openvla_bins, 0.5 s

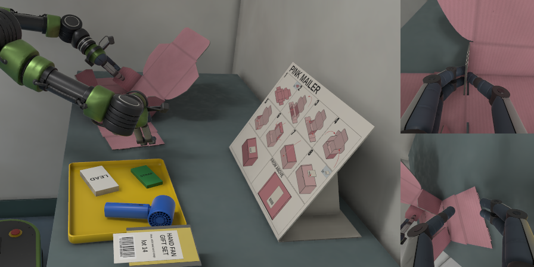R -144 -14 1231, 16 41 90, 8 90 -42, 45, tips 0 -31 146, 12 31 147, -12 31 147. L -285 -203 1596, 62 58 53, 34 40 -85, 0, tips 0 5 144, 12 -9 145, -12 -8 147. Base. Camera 584, 9 -90 -43

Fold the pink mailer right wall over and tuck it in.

125 145 143 128 128 128 91 128 128 128 128 128 128 128 128 128 128 128 128 128 128 128 0 128 128 128 128 128 128 128 128 128 128 128 128
